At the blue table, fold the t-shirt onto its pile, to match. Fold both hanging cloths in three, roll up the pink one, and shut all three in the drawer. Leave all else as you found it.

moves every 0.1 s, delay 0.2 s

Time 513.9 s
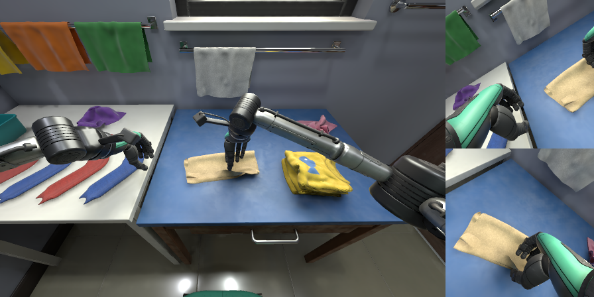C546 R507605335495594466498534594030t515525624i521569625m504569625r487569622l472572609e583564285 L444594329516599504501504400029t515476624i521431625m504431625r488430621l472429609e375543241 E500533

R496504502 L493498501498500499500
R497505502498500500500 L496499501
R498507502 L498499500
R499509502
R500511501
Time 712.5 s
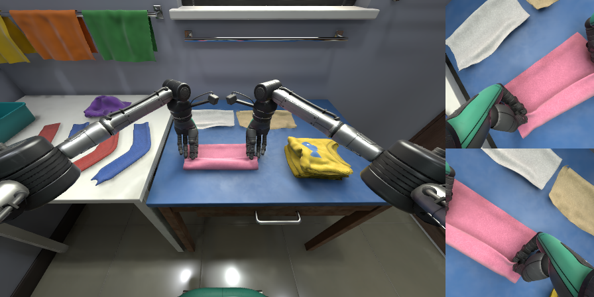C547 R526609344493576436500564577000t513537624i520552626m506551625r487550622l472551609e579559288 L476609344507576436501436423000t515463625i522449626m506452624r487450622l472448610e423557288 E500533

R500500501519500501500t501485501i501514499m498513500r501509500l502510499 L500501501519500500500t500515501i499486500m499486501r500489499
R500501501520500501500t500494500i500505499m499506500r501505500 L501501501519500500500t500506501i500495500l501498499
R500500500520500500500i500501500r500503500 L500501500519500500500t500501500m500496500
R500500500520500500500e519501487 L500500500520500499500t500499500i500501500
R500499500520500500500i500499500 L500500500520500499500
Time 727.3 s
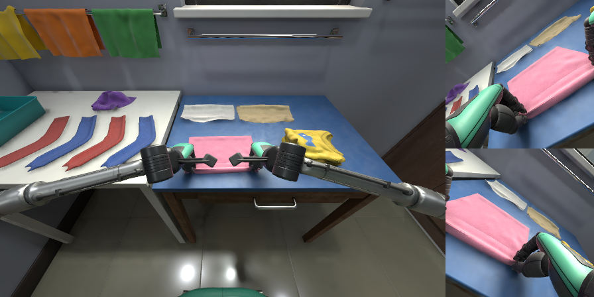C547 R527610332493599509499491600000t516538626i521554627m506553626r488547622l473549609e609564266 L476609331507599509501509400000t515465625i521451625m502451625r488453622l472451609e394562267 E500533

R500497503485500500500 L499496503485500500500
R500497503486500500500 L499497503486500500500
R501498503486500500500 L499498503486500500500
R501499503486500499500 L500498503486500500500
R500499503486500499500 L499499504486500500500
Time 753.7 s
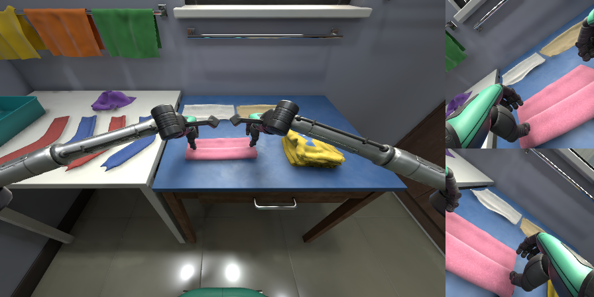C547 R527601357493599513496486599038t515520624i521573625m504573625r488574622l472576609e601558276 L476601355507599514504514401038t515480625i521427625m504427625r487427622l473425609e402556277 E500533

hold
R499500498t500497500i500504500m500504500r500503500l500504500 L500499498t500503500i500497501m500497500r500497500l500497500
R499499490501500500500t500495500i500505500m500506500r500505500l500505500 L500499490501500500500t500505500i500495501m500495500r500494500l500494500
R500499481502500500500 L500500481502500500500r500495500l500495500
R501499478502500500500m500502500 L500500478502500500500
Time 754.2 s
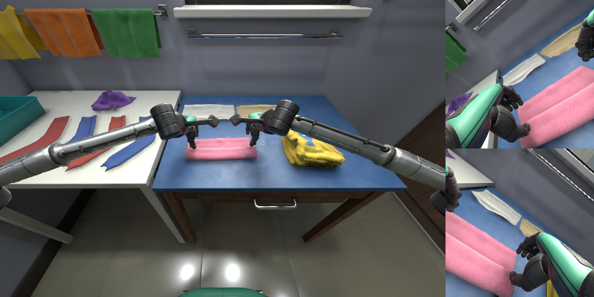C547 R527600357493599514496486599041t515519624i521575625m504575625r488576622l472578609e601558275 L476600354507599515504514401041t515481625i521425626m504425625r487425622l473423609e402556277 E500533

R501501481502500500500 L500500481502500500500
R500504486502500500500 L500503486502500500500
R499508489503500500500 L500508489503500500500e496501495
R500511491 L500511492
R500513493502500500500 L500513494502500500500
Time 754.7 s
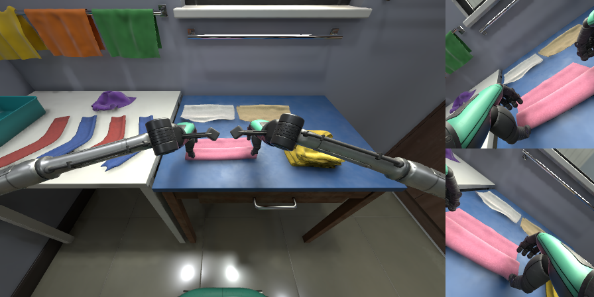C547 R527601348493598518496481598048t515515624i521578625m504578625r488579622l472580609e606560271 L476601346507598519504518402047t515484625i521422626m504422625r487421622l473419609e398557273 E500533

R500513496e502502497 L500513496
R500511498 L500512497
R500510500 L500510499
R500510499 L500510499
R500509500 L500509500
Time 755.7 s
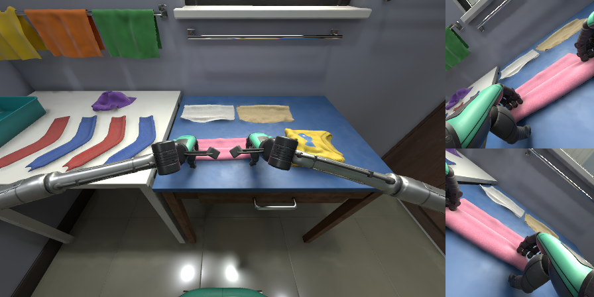C547 R527611346493598521496479598048t515515624i521578625m504578625r488579622l472580609e606563269 L476611344507598521504521402047t515485624i521422626m504422625r487421622l473419609e397561271 E500533

Ri500501500
hold
Rt500503500i500498500m500497500r500497500l500498500 Lt500497500i500502500m500502500r500503500l500503500
R500501499t500505500i500495500m500495500r500495500l500496500 L500502499t500495500i500504500m500505500r500505500l500505500
Rm500495500r500495500l500496500 Lt500495500i500505500r500505500l500505500
R500501498t500504500i500496500m500495500r500495500l500496500 L500502498t500495500m500505500r500505500l500505500
R500501497501501500500t500504500i500496500m500495500r500495500l500496500 L500502498501500501500t500496500i500504500m500505500r500506500l500505500
R500501496502501500500i500496500m500495500r500495500l500495500 L500502497502501501500t500496500i500504500m500505500r500506500l500505500
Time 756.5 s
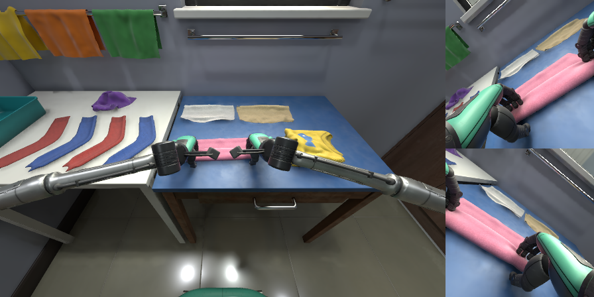C547 R527611346493598521496479598039t515520624i521574625m504574625r488574622l472576609e606564269 L476611343507598521504521402040t515480624i521426625m504425625r487426622l473424609e397561271 E500533

R500501496503500501500t500503500i500496500m500495500r500495500l500495500 L500502496503501500500t500496500i500504500m500505500r500506500l500505500
R500501496504500500500t500503500i500496500m500495500r500495500l500495500 L500502496504501500500t500496500i500504500m500505500r500506500l500505500
R500501496505501500500t500503500i500496500m500494499r500495500l500495500 L500502496504500500500t500496500i500504500m500505500r500506500l500505500
R500501496505501500500t500503500i500496500m500494499r500495500l500495500 L500502497505500500500t500495500i500504500m500505500r500506499l500505500
R500501496505500500500t500503500i500496500m500495500r500495500l500494500 L500502497505500500500t500495500i500504500m500505500r500506499l500505500
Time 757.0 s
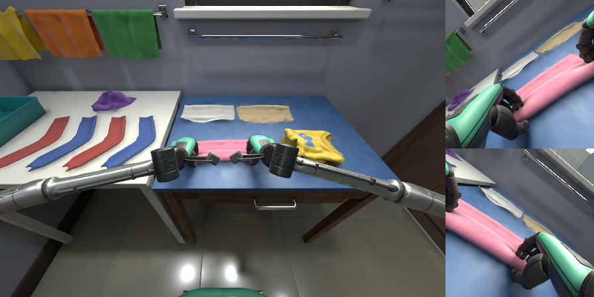C547 R527612344492596526497474596028t515525624i521568625m504567626r488566622l472569609e607564267 L476611342506596526503526404028t515475625i521431625m504432625r487434622l472432609e396562270 E500533

R500501496505500500500t500503500i500496500m500495500r500495500l500494500 L500502496505501500500t500495500i500504500m500505500r500506500l500505500
R500500496505501500500t500503500i500496500m500495500r500495500l500494500 L500501496505501500500t500495500i500504500m500505500r500505500l500505500
R500500496505501501500t500504500i500495500m500494499r500495500l500494500 L500501497505501500500t500495500i500505500m500506500r500505500l500505500
R500500497504501501500i500495500m500494499r500495500l500494500 L500501498504500500500t500495500i500505500m500506500r500506499l500505500
R500500498503500500500t500504500i500495500m500494500r500494500l501494500 L500501498502500500500t499494500i500506500m500507499r500506500l500505500
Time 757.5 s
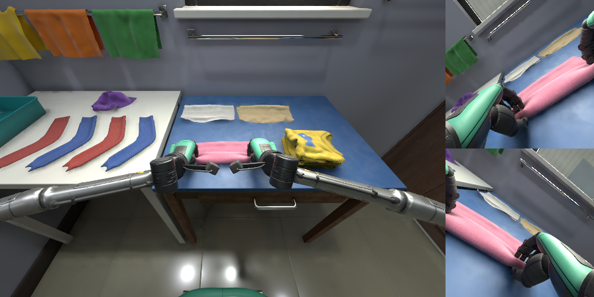C547 R527611342493594534498466594018t515529624i521563625m504561626r488559622l472561609e608566265 L476611341506594534502534406018t515469625i521435625m504436626r487442622l472440609e395563268 E500533

Rt500505500i500494500m500495500r500494500l501494500 L499500499t499493500i500506500m500508499r500506500l500505500
R500499500500501500500t500505500i500494499m500494499r500494500l500494500 L499500500500501500500t500492499i500507499m500508498r500506500l500505500
R500499500t500507500i500493500m500492499r500495500 Lt500496499i500508499m500503498r501506499l501505500
Rt500503499i500492499 L500501501i500508499
Ri500491498m501497498 Li500509499
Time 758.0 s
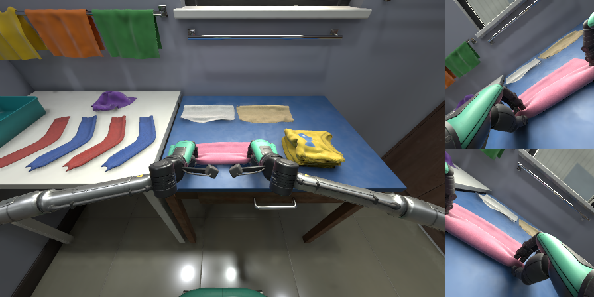C547 R527611342492592538499462593010t515531625i521557626m504556627r487549622l472550610e608567264 L476611341507592538501538407009t515465626i521441626m504442627r487450623l472448609e395564267 E500533

R500500500t501514497i499491497m501493497 Lt500486496i499507497m500504498r500499499l500498500
Rt503530490i498486494m501490495 Lt502472490i498513494m500507497
Rt505542482i498480491m501487494 Lt504459481i498520490m501511496
Rt506544478i498478489m501486492 Lt505458478i499523489m501512495r500501500
Li499523489
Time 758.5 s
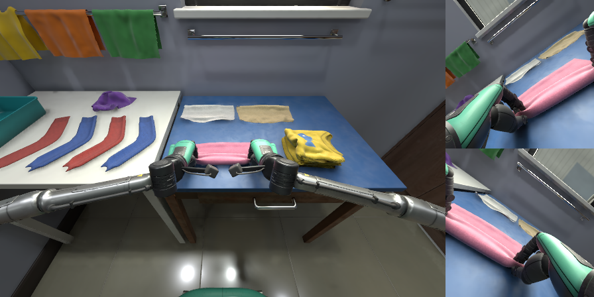C547 R527611342493592537499462593006t514531625i520551626m504553627r487547622l472549610e608567264 L476611341507592538501538407005t515463625i520444626m504442625r487450622l473449609e395564267 E500533

Ll500501500
hold
Rm502486493
Lm500513494
R500499501496500500500t505541479 L500500501496500500500
R500497502489500500500 L499497502489500500500t505460478e501489508
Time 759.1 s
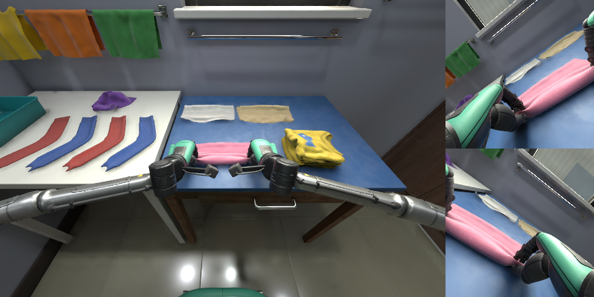C547 R527611342493592538499462593005t516534625i522553626m505554627r487547622l472549610e608567264 L476611341507592538501538407004t515462625i521444626m504443626r487450622l472449609e395564267 E500533

R500494503484500500500e497487513 L499495503484500500500
R501493503483500499500 L499494503483500500500
R501494503484500499500 L499495503483500500500t505459478i498523489
R500495503484500500500 L499495503484500500500
R500496503485500500500 L499495503485500500500r500501500
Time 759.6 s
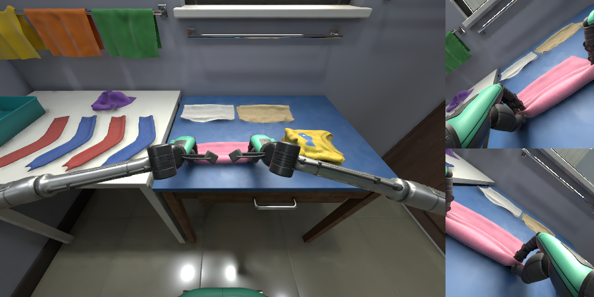C547 R527609342493598520499480598004t516533625i522552626m509553627r487547622l472549610e607563268 L476609341507598520501520402003t515462625i521444626m503444625r487451622l472449609e396559270 E500533

R501496503486500500500 L499497503486500500500m502511495
R501497503487500500500 L499497504487500500500
R501498504487500500500t504542479 L500498504487500500500
R500498504487500500500 L499498503487500500500
R500499503486500500500 L500499503486500500500
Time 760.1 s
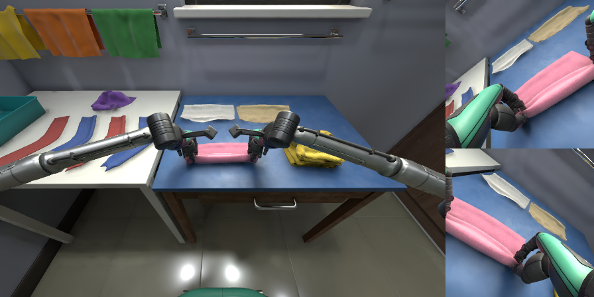C547 R527607342493600497500503600004t516533625i522552626m509552626r487547622l472549610e603560273 L476608342507600497501497400003t516463625i523445626m503444625r487451622l472449609e399556275 E500533

R500499503486500500500 L499499504486500500500
R500500504486500500500 L500499504486500500500e513494512
R500499504486500500500e485494512 L500499504486500500500
R500500503485500499500e484494512 L500500503486500500500
R500500503485499499500 L500500503485500500500
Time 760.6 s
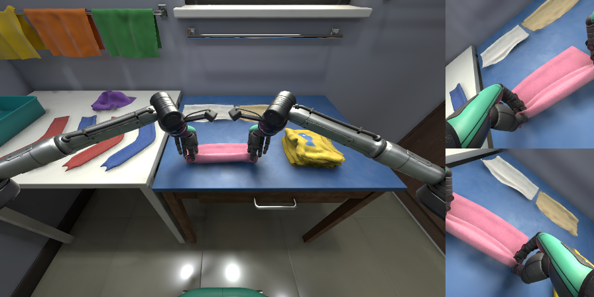C547 R528607343493596471500529596004t516532625i522551626m509552626r487547622l472549610e597559279 L476607343508595471501471404003t516462625i523445626m504444625r487451622l472449609e405554280 E500533

R500501503485499500500 L499501503485500500500
R500501504485500500500 L500500504485500500500
R500501504485500500500 L500500504485500500500
R500500503488500500500 L500500503488500500500
R500500501
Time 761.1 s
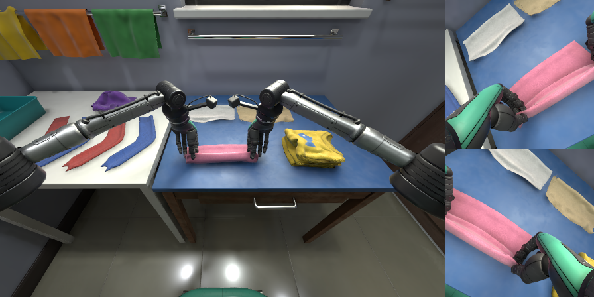C547 R528607344494585447499553585004t516532625i522551626m509551626r487547622l472549610e588557285 L476607343508585448501447415003t516462625i523445626m504444625r487451622l472449609e413553285 E500533

hold
hold
hold
hold
hold
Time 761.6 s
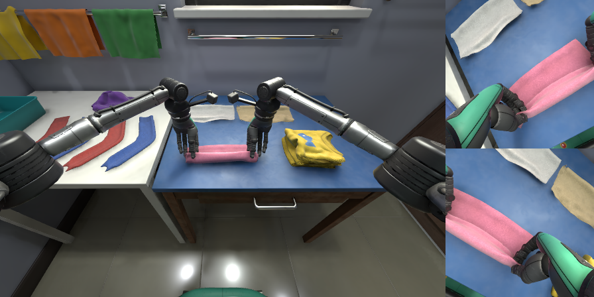C547 R527607345493579439499561579004t516532625i522550626m509551626r487547622l472549610e583556287 L476607344508579439500439421002t516462625i523445626m504445625r487451622l472449609e418553288 E500533

hold
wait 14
R500500503493500500500 L500500503494500500500
R500501505488500500500 L500501506488500500500
R500501507488500500500 L500501508487501500500
R500502507491500500500 L500500508491501500500
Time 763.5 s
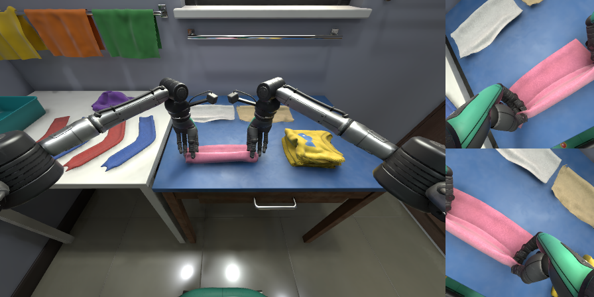C547 R528607345494577437500563577004t516532625i522550626m509551626r487547622l472549610e582556288 L476607344508577437501437422002t516462625i523445626m504445625r487451622l472449609e419553288 E500533

R500501508 L500499508
R500500508 L500500508
R500501509502500499500 L500501508501500501500
R500502509 L500502509502500501500
R500502509503500500500 L500502509503500500500
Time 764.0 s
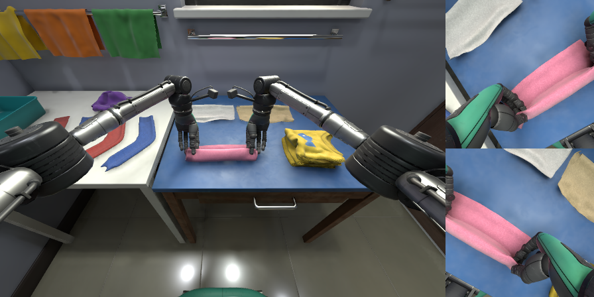C547 R527607348493568427499573568004t516532625i522550625m509551626r487547622l472549610e571554292 L476607348508568427500427432002t516462625i523445626m504445625r487451622l472449609e431552292 E500533

R501501507503499500500 L500501508503500500500
R500500506504500500500 L500500506504500500500
R500500506505500500500 L500500505505500500500
R500500505506500500500 L500500505506500500500
R500500504506500500500 L500500504506500500500t504459478
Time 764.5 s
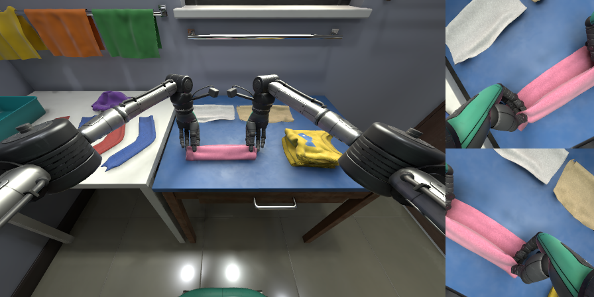C547 R528608352494571430500570571004t516532625i522550625m509551626r487547622l472549610e568553292 L476608352507571430500430429002t516462625i523445626m504445625r487451622l472449609e434551293 E500533

hold
hold
hold
hold
R500499498506500500500t504539482i497482492m496490495r500502500l500502500 L500499498506500500500t503464481i497519491m501509496r500498500l499499500
R499498497512500500500t501522492i499499499m496500498r499511501l499509501 L501499496512500500500t501483492i498506496m500500498r500492500l500493500
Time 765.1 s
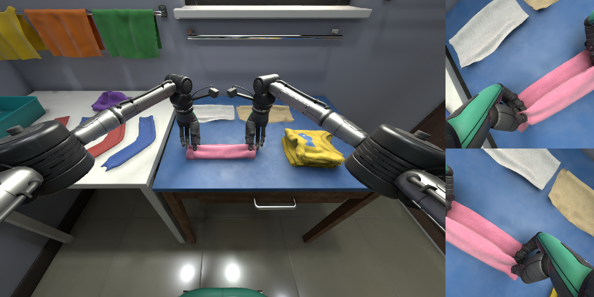C547 R528608355494576436500564577004t516532625i522550626m509551626r487547622l472549610e571554292 L476608354507576436500436423002t516462625i523445626m504444625r487451622l472449609e431552292 E500533

R500499497515500500500t500500498i499513500m497514500r499522502l499519500e532504490 L501500496515500500500t500506499i500491499m500490500r499479502l499485501
R500500499515500500500t500491499i499518499r500516500l500520500 L500501499515500500500t500515500i502487500m500487501r500484500l500484500e474500491
R500501501515500501500t500488499i499516498m499515499r501508499l501513499 L500501501515500500500t500517500i501487500m500488501r501492499l500490500
R500501502515500501500t499489500r501505498l501506499 L500501502515500500500t500513500m500494500r501495498l501493499
R500501501515500500500t500497500i500503500m500504499 L501501501515500499500t500504500i500498500m500499500l501495500
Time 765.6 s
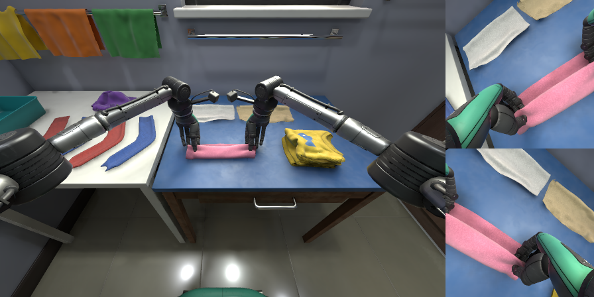C547 R527609355494587451500549587016t515531624i521562626m504563626r487565623l471566610e582555288 L476609354507587451501451413016t515467624i521436625m504435625r487434623l472436610e420553289 E500533

R500500501515500500500i500499500 L500501501515500499500t500499500m500501500r500497500
R500500501515500500500t500504500i500502500m500500501r500499500l500499500 L500501501515500500500l500498500
R500500501515500500500t500510499i500499500m500499500l500498500 L500501501515500500500i500501500
R500500501515500501500t501516496i500495499m500497499 L500500501515500500500
R500500501515500501500t500498501i500500501m500499500r500502500l500501500 L500500500515500500500t500498500
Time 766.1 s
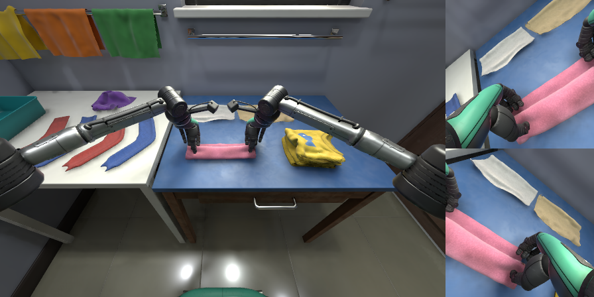C547 R527610356494597476499524597033t515523624i521571625m504571625r488570621l472572609e591558283 L476610356507597476501476403033t515478624i521430625m504430626r488430621l473428610e411554284 E500533

R501499500515501500500i500500501 L500500499515500500500
R500498499514501500500t499489503 L500499499514500500500
R500499498509500500500t499492501e508500494 L500500499509500500500
R500500499504500500500 L500501500504500500500
Lt500498500
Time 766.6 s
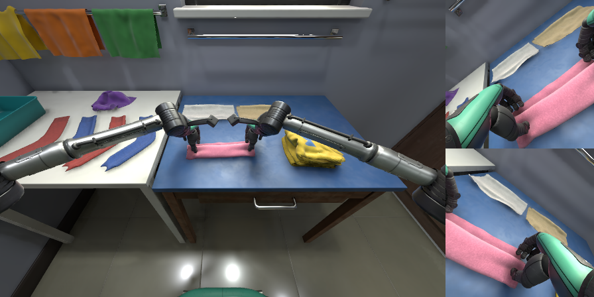C547 R527609358493600500500500600029t515526624i521571626m504570625r488570622l472572609e598560278 L476609357507600500500500400032t515477624i521430625m504430626r488430622l472428609e405556279 E500533

hold
hold
R500498501t500493499i500505500m500505500r500505500l500506500 L499499501t500505500i500494500m500495500r500494500l500495500
R500496502t500489499i500508500m500508500r500508500l501508500 L499497502t500510500i500492500m500492500r500492500l500492500
R500494503t500489499r500507500l500507500 L500495503t500511500i500493500r500493500
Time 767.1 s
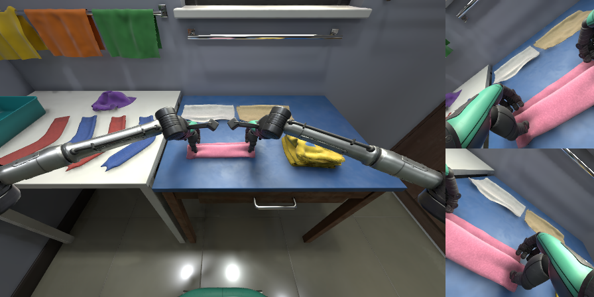C547 R527609357493600505500495600034t515521625i521570626m504570625r488571622l472572609e599560278 L476609357507600506500505400031t515476624i521430625m504430626r488429622l472427609e404556279 E500533

R500493502t500492500m500504500l500504500 L500493502t500509500
R500491502t500498500 L500492502t500506500
R500491501t500504501 L500491501e499493502
R500489501501500500500 L500489501t500498500
R500488500t500504500 L500488500501500500500
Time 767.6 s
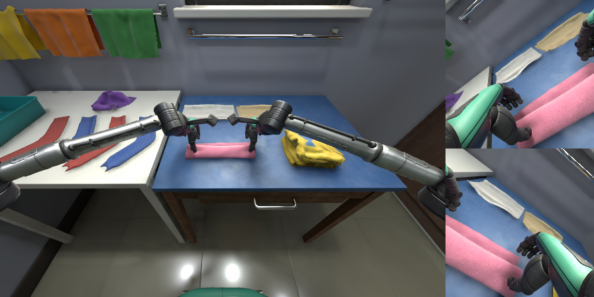C547 R527606359493600505500495600053t515510624i521578626m504578625r488578622l472581609e598559278 L476606358507600505500505400051t515488624i521422625m504422626r488422622l472420609e404555279 E500533

R500487500502500500500 L500487500503500500500t500497500
R500489499503500500500 L500489499503500500500t500498500
R500491497504500500500 L500491497504500500500
R500494494504500500500 L500494494504500500500
R500496489505500500500 L500496490505500500500
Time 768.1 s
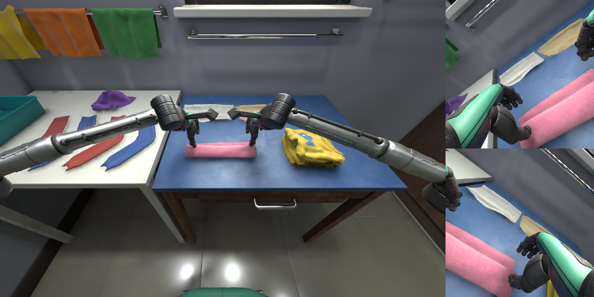C547 R527600359493599509500491600048t515515624i521578626m504578625r488578622l472581609e599557278 L476600358507599509501509400048t515485624i521422625m504422626r488422622l472420609e403553279 E500533

R500497485506500500500 L500497485505500500500
R500497481506500500500 L500498480506500500500
R500498480506500500500e512499489 L500498479506500500500
R500499486504500500500 L500499486504500500500
hold
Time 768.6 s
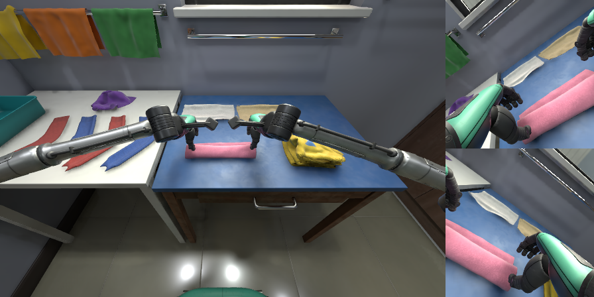C547 R527598352493598518500482598048t515515624i521578626m504578625r488578622l472581609e603558274 L476598351507598518501518402048t515485624i521422625m504422626r488422622l472420609e399553276 E500533

L500501500500500500500
hold
hold
R499505496 L499505496
R498510493 L498510493
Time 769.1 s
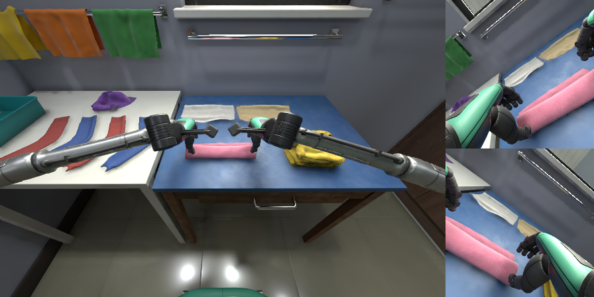C547 R527599350493598521500479598048t515515624i521578626m504578625r488578622l472581609e605558272 L476599349507598521501521402048t515485624i521422625m504422626r488422622l472420609e397554274 E500533

R498514492 L498514492
R499513494 L499513494
R499513496 L500513496
R500512498 L500512498
R500511499 L500512499
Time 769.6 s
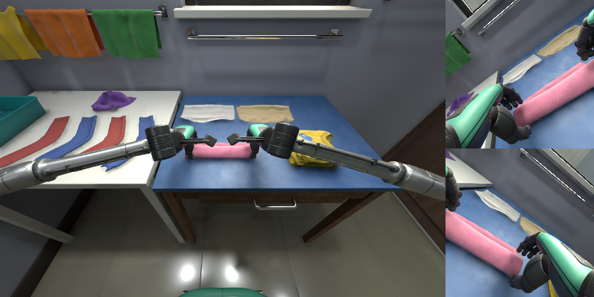C547 R526603347493598521500479598048t515515624i521578626m504578625r488578622l472581609e605560272 L476603347507598521501521402048t515485624i521422625m504422626r488421622l472420609e396556272 E500533

R500511499 L500511499
R500512499 L500510499e500501500
R500510500 L500510499
R500506500 L499506500
Lm500499500
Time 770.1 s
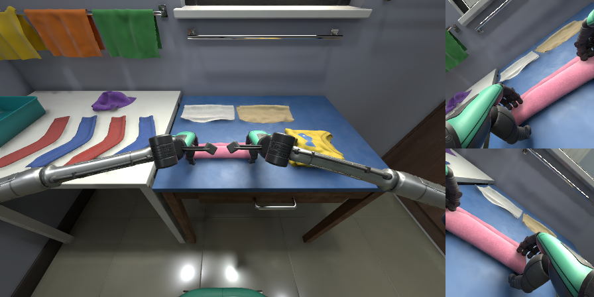C547 R526610347493598521500479598048t515515624i521578626m504578625r488578622l472581609e605562271 L476610346507598521500521402048t515485624i521422625m504422625r488421622l472420609e397558272 E500533

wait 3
L500501500m500499500
hold
Ri501501500
hold
Lm500499501
hold
hold
Ri499500499
hold
R500501501t500505500i500495500m500495500r500495500l500495500 Lt500495500i500505500m500505500r500505500l500504500
Ri500496501 L500502501
R500502500i500496500m500495500r500495500l500495500 L500502500500500500500t500495500i500505500m500505500r500505500l500504500
